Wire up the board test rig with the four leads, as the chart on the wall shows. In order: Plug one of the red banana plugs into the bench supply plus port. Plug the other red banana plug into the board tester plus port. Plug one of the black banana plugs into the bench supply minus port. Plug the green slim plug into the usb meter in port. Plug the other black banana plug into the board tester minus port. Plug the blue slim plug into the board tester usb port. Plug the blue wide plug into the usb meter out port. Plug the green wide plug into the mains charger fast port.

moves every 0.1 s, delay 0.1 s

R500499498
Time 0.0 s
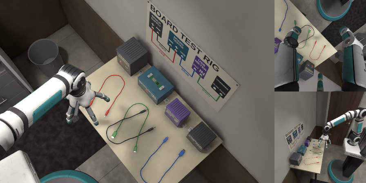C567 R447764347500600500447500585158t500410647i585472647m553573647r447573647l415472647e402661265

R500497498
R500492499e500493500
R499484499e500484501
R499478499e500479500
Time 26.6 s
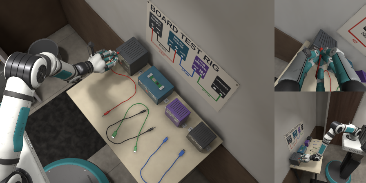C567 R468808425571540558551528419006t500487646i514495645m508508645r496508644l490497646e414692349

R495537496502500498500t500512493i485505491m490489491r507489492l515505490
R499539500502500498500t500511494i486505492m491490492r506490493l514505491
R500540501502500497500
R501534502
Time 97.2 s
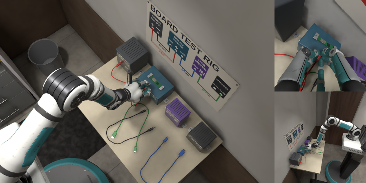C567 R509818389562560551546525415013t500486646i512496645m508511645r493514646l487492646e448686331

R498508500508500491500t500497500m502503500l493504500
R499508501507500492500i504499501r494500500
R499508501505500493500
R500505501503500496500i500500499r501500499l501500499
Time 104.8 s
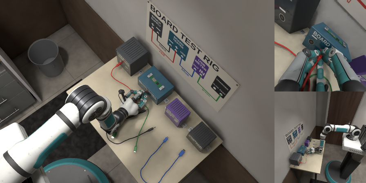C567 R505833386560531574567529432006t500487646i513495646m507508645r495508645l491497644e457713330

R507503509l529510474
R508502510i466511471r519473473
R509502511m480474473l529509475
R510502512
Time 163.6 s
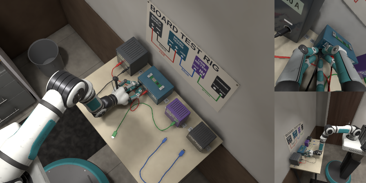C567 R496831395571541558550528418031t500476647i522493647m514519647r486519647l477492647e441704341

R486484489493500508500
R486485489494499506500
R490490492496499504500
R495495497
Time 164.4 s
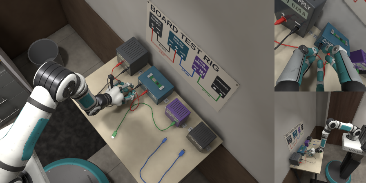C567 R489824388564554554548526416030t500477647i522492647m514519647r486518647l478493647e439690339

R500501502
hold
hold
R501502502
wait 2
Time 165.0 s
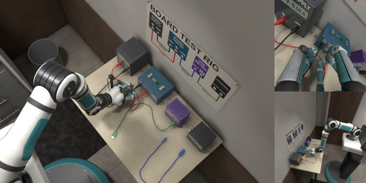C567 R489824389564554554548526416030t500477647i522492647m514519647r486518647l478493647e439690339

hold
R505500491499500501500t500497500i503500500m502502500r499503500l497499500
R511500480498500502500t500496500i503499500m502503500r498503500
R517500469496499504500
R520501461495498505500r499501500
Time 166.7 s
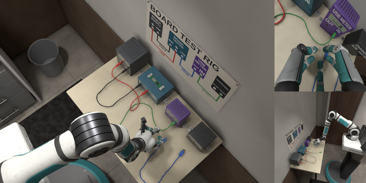C567 R521828327543579544550519415037t500474647i525492647m516522647r485521647l475492647e472680292

R510507489498499501500
R506505494499500501500
R503503497499500501500
hold
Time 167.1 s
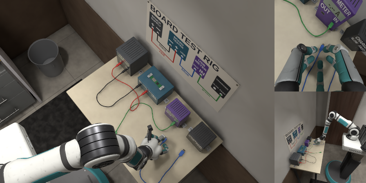C567 R525831322541581542551518416037t500474647i525492647m516522647r485521647l475492647e474682289

hold
R500500501
hold
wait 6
R505502506
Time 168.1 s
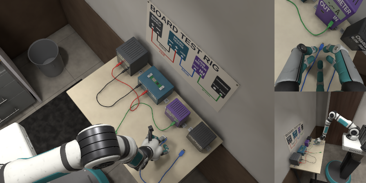C567 R525831322541581542551518416037t500474647i525492647m516522647r485521647l475492647e474682289

R511505512500499500500
R516508516500498500500
R516510517
R512511513500499500500
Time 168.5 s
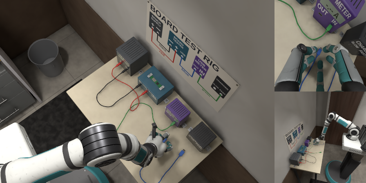C567 R531833328540581543552518417037t500474647i525492647m516522647r485521647l475492647e475686292

R507511508
R503508504
R500506502t500502500i499501500m498498500r501498500l502501500
R500503501t500506500i495502500m496495500r503496500l505502500
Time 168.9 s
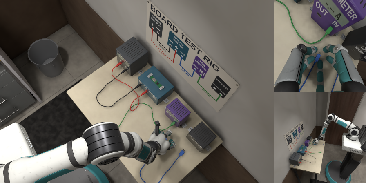C567 R533837329540581543552518417037t500474647i525492647m516522647r485521646l475492646e476690293

R500503501t500509500i492503500m495493500r505494500l507503500
R500504501t500511500i490503500m494491500r506492500l509503500
Rt500506500i495502500m496495500r498501500l499500500
R500503501t500504500i494502500m497495500
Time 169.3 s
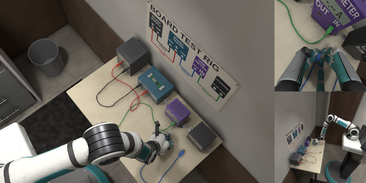C567 R533838329540581543552518417017t500485647i516495647m510513647r491517647l483492647e477691293

Rt500502498i497501498m498496497r501494498l504504498
R499502501t500505496i493502495m495493494r505490496l509505496
hold
Rm497497497l507505496
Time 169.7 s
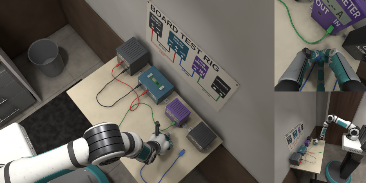C567 R533838329540581543552518417009t500489644i511496644m506508643r494515645l486492645e477691293

Rt500499501i501500501m501501501r499495499l502505499
Ri501500501
hold
R500499501t500501500i499501499m499499500r500494498l504505498
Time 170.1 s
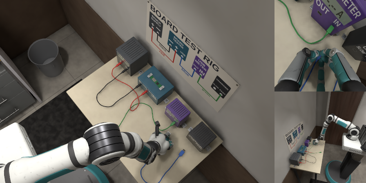C567 R533838330540581543552518417011t500488645i512496645m507509644r493515646l485492646e477691293

R500497501t500503498i496502497m497496497r502491496l507506496
R499494501
R499490502t500501499i498501499m499498499r501493497l504505497
R494478509500501500500t500499501i500500501m501501501r499495499l502505499
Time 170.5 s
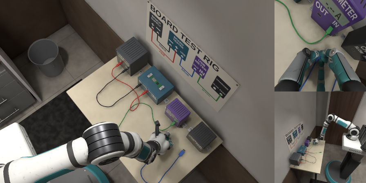C567 R533835330540581543552518417009t500489644i511496644m505508644r494515646l486492646e476689293

R487467519500503500500
R481468531500504499500
R478477538500503499500t500503499i496501498m498497498r502491496l506506496
R477484542500503499500t500504498i495502497m497496497l507506495
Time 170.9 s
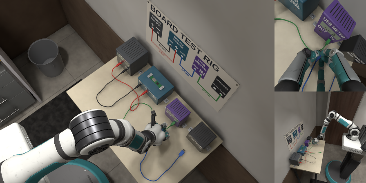C567 R527824339542580542549518415011t500488645i512496645m506509644r493516647l485492646e470679298

R478486544501503499500t500502499i497501498m498498499r501492497l505505497
R478487544501503500500t500499500i499500500m500500501r499494498l502504499
R478487544501503500500
R481488545501503499500i499500500
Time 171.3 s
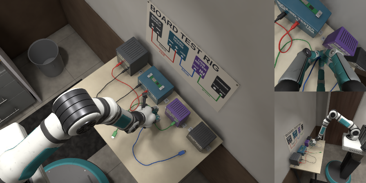C567 R516816360545580540545519413010t500488645i512496645m506509645r493515647l486492646e457672313

R487491546500503499500t500501500l503505498
R500496539500502499500m500499499
R511502529500501500500
R515505519
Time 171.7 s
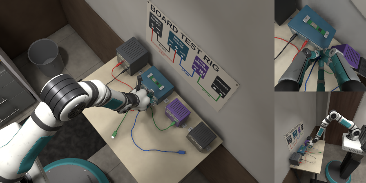C567 R515814376547579539542518411010t500488645i512496645m506508644r493515647l486492646e452674320

R513505513
R507503507
R502501503
hold
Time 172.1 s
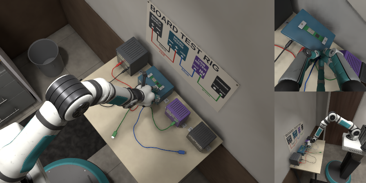C567 R518815379547579539542519411010t500489645i512496645m506508644r493515647l486492646e453677321

hold
R500505501503500497500
R500509501505500493500
R498510500507500491500
R497508500509500489500r500494498
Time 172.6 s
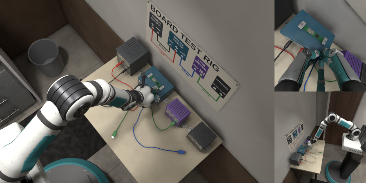C567 R519817379551575542543520412010t500489645i512496645m506508644r493515647l486492646e454679322

R498507499510500488500t500499500i500501500m501501501r500495499l502504499
R498507500510500488500t500497501i502500501m502503502r498497500l500503500
R499508500510500489500t500494501i505499501m504506502r496500500l497503500
R499509500509500489500t500494501m504506502l497503500
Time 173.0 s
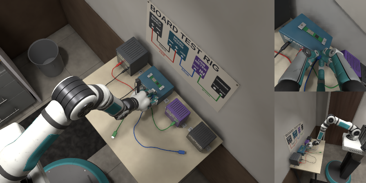C567 R518819379564557553547525416012t500487646i513496646m507509645r494516647l486491646e456688325

R499509500508500490500i505498501m504506501r495499500l497503500
R499508500507500492500m501502500r495498500l497504500
R500505501504500495500m500501500r496498500l498502501
Ri499500500r499499500l500500501
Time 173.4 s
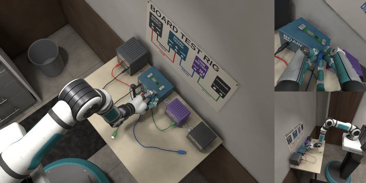C567 R517821378570541558551528419021t500482646i518494647m512514646r489515646l482495646e457696327

Rr501500500l501499500
Rt500500501
Rm498501501
Rm499501501
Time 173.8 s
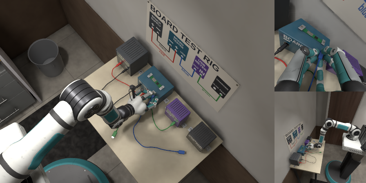C567 R517821378570540559551528419021t500482646i518494647m512515646r489515646l483494647e457697327

Rt500503500i496502500m497498500r502497500l504501500
Rt500505500m496496500r503496500
R501503501i497501500m496495499r503496500l505502500
Rt500505497i493502496m495495496r504495496l506502496
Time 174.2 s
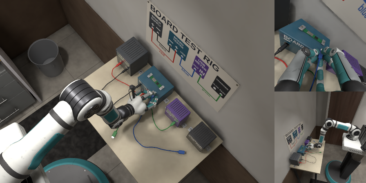C567 R517821379570540559551528419016t500484648i517495648m510513648r490513647l485495647e457697327

Rt500510493i484505490m491489491r508488491l513505491
Rt500515490i477507484m487484486r512483486l519507486
Ri478507485r511486489
Rr509490491l516507489
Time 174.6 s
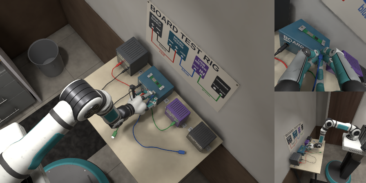C567 R517821379570540559551528419008t500486645i515496647m508509644r493508643l489495644e457697327

Rm489487489r508491492l515507490
Rr508491493
hold
R500502499
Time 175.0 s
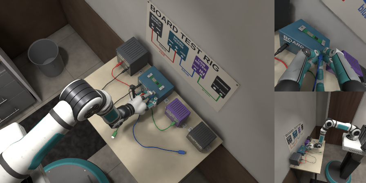C567 R517821379570540559551528419008t500487645i515496647m508509644r493508643l489495644e457697327

R499500498i478505485m490486490r509492493
R496498496
R491498493t500510494i481503488m493489493r507495496l511505494
R486502490500500499500t500509495i483502489m494490493r505497497l509504495
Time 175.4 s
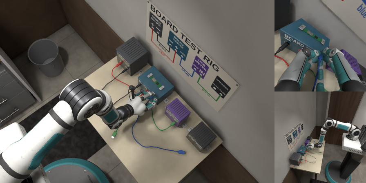C567 R516820377570541558551528419008t500487645i515496647m508509644r494508643l489496644e457695327

R486514490502500497500
R489528492504500495500
R495530496504500495500i487505492m491490493r506491494l511504493
R500523501503500497500i488505493
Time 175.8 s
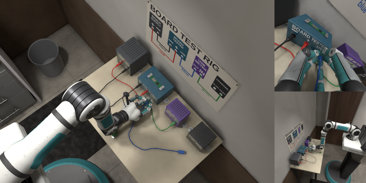C567 R511828373572534560553529420009t500487645i511496644m508510645r493509644l489496644e458706328

R503513504502500498500
R503507504
R503503503
R502502503
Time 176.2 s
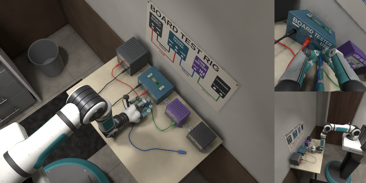C567 R512832374573532561553529421008t500487645i511496645m507511645r493508644l489496644e458711329

hold
hold
R502501504499504496500
R504501507498507493500
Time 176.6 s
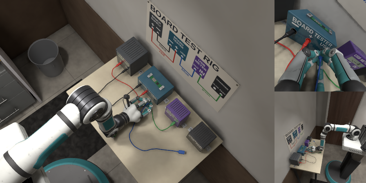C567 R513832374574531560553529420008t500487645i511496645m507511645r493508644l489496644e458712329

R504501507498505495500t500509495i487504492m492488492r507491493l512505493
R504501504i488504492m492489492l511504493
R504501504
R504501504
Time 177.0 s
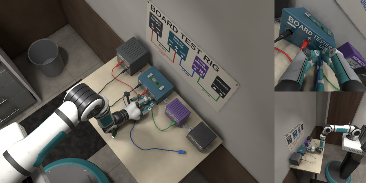C567 R515832376579528555550524417008t500488645i511496644m507511645r493508644l489496644e455715332

R503500504
Rt500510494i486504491m492487491r508490492l513505492
R503501503t500512494i485505490m490485490r509489491l515506491
R504503503t500513492i483506488m489484488r511487489l517506489
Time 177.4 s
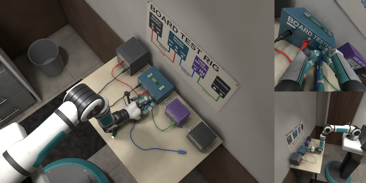C567 R515832377579528555550524417008t500488645i511496644m507511644r493508644l489496644e455715332

R504504502
R504504502
R503502503m490483488
R502500504
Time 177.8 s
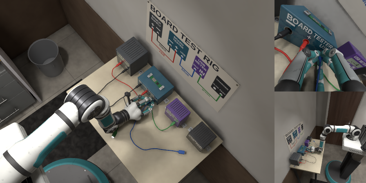C567 R515833376579528555550524417007t500488645i510497644m506511644r493508643l490496644e455716331

hold
R502500504
hold
hold
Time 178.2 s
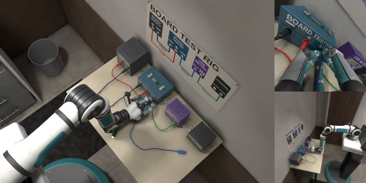C567 R515833376579528555549524417007t500488645i510497644m506511644r493508643l490496644e455715331

R504500505t500515490i480506485m488480484r513484486l520507485
R505501506t500521485i472508477m483473476r517478478l528509477
R507501507t500522484i471509476m483473474r518477476l529510475
R508501508
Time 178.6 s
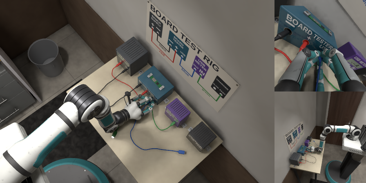C567 R515833377579528555549524417006t500489644i510498643m505511644r493507643l490497643e455715331

R510501509
R511502511
R512502511
R513502512
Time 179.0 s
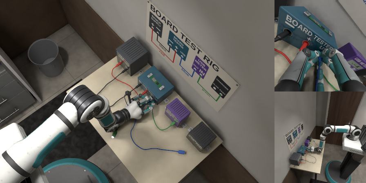C567 R516833378579528555550524417006t500489644i510498643m503511643r493507643l491496643e455716331

hold
hold
R508501507
R506500505
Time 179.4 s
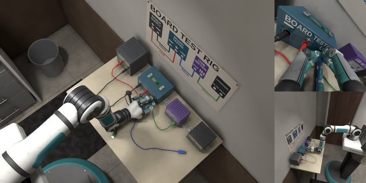C567 R516833378579528555550524417006t500489644i510498643m504511643r493507643l491497643e455716331

R503500503
R500500501
hold
R501500501
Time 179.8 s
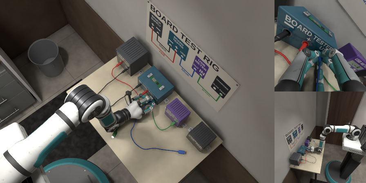C567 R516833378579527555550524417006t500489644i510498643m504511643r493507643l491496643e456716331

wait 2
R502500502t500519486i474507479m486475479r516480480l525509479
R503500503t500507494i488503491m495487491r508492492l511504491
R501500501499500502500t500493501i506497501m505502501r497507502l494499501
R499498500498499504500t500488502i513495503m510508503r494512504l488497503
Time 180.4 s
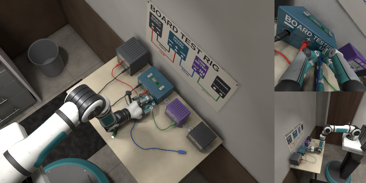C567 R516833378579528555550524417007t500488644i510497643m504511644r492507643l490496643e456715331

R495495497497498507500t500488503i514495504m511509503r493513504l488497503
R491493493496498509500t500493502i509497503r495509503l492498502
R488489490494498511500t500499501i503499501m502502501r498503501l497499501
R487485489494498511500
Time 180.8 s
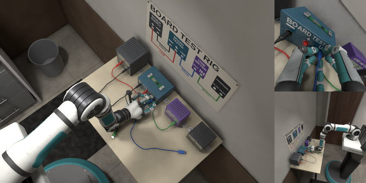C567 R513831375574539555549525417033t500476647i523493647m515520647r486520647l478493646e456703329

R486483489495498510500t500501500
R485484489495498508500
R489489492496499505500
R495496496498500503500
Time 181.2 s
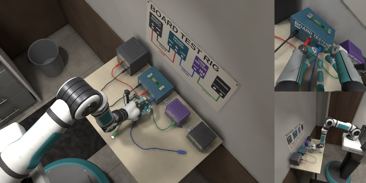C567 R507823370566553554548526416032t500477647i523493647m514519647r486520647l478493647e455690326

R499500500
hold
hold
hold
R509500486498507503500t500499500i501500500m500501500l499499500
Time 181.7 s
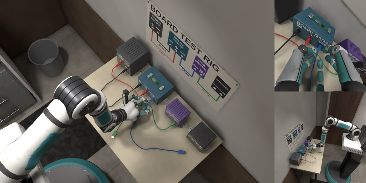C567 R506823369565554553547526416032t500477647i523493647m514519647r486520647l478493647e455689326

R518500471496514505500t500495500i504499500m503504500r497503500l495498500
R523500466496516506500t500494500i505498500m503505500r497504500l494498500
R523500466496517506500m503504500r497504500
R523500466497517507500
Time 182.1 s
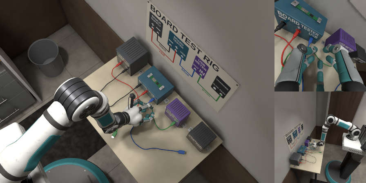C567 R514823357569561538529524407040t500472647i526492646m516523647r484522647l473491646e457684321

R522500466497517507500
R523500466497517507500i501500500
R523500466497517507500
R524502466498517507500
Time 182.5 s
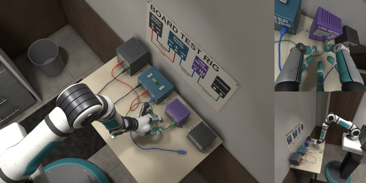C567 R524823341569570517502522403043t500471647i528491647m517524647r482524647l472491647e461680314

R524504466499517507500
R526508466499516507500
R527512467499516507500
R524513473500513505500
